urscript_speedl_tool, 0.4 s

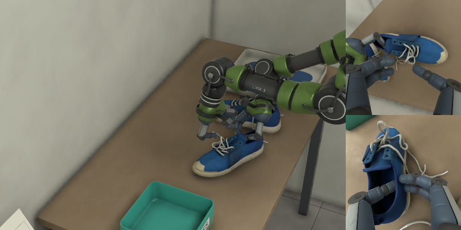R 203 1164 1466, -57 75 -34, -48 3 88, 1, tips 0 -14 127, 12 1 127, -12 7 130. L 137 1079 1394, 31 91 28, -75 42 -51, 33, tips 0 26 130, 12 -24 131, -12 -25 131. Base. Camera 1213, -1 59 81, 100 1 0

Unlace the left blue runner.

speedl(in_tool([0.000, 0.000, 0.000, 0.00, 0.00, 0.00]), a=5) # right
rq_move(255) # right
set_thumb([0.000, 0.000, 0.000]) # right
set_index([0.000, 0.000, 0.000]) # right
set_middle([0.000, 0.000, 0.000]) # right
speedl(in_tool([0.006, -0.001, 0.011, 0.03, 0.07, 0.05]), a=5) # left
rq_move(186) # left
set_thumb([0.000, 0.000, 0.000]) # left
set_index([0.000, 0.000, 0.000]) # left
set_middle([0.000, 0.000, 0.000]) # left
set_base([0.000, 0.000, 0.000])
